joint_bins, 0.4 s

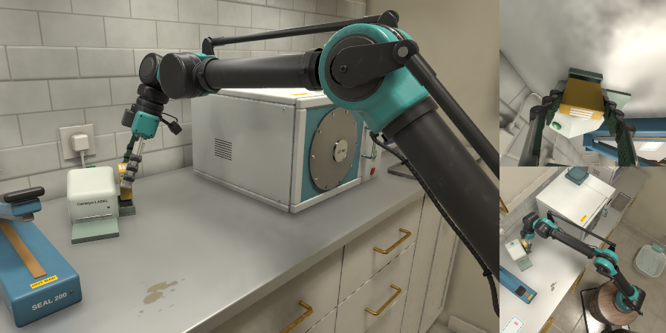R joints -49 45 95 20 80 -66, 708 656 985, -14 34 -93, -92 -38 0, 69. Camera -101 358 1274, 95 0 -31, 1 -100 2

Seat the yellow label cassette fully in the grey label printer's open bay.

127 131 132 128 129 127 120
